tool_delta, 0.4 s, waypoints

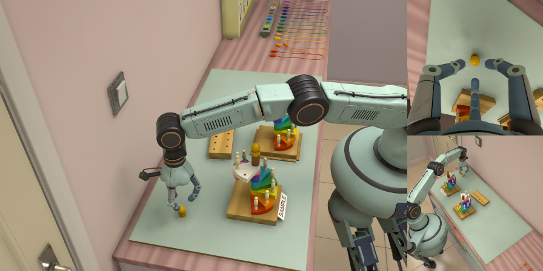R -128 903 852, 0 100 0, 33 0 94, 42, tips 0 -29 146, 25 15 146, -25 14 146. Base. Camera 978, -4 62 79, 100 7 0

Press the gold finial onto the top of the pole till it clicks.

R501500513500500500501t500500500i500500500m500500500
